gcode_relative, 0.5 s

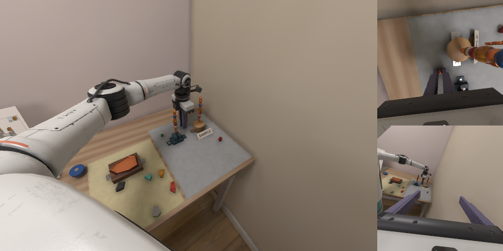R 279 -335 488, 67 66 -34, 74 -62 26, 128. L 620 320 14, 0 0 -100, -47 -88 0, 13. Base. Head 28 43. Camera 144 39 520, 65 34 -68, 46 -89 0

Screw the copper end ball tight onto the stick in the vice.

T2 G91 G1 X-9.3 Y-2.4 Z55.2 A0.1 B-0.1 C6.3 S9.0
